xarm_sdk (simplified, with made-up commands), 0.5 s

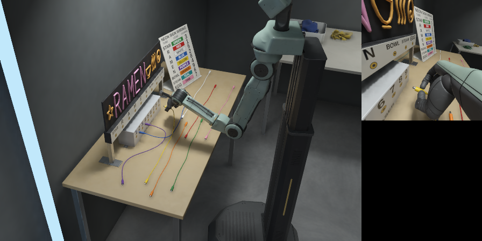R 571 -305 944, 44 -16 -88, -26 -96 5, 0, tips 22 41 129, 25 66 131, 8 54 78, -14 51 69. Base. Camera 323 1687 2305, 7 -81 -59, -100 -9 0
arm.set_servo_cartesian([570.7, -305.0, 944.4, 177.0, -27.9, -13.7])
arm.set_gripper_position(0)
arm.move_thumb(22.5, 41.4, 128.6)
arm.move_index(24.9, 65.8, 130.9)
arm.move_middle(8.0, 53.5, 77.6)
arm.move_ring(-13.8, 50.8, 69.3)
base.move(0.0, 0.0, 0.0)

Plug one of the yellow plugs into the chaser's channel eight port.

arm.set_servo_cartesian([590.9, -338.4, 903.4, 177.9, -27.5, -16.3])
arm.move_thumb(22.4, 46.4, 126.6)
arm.move_index(25.6, 61.7, 128.2)
arm.move_middle(8.0, 53.6, 77.6)
arm.move_ring(-13.8, 50.8, 69.7)
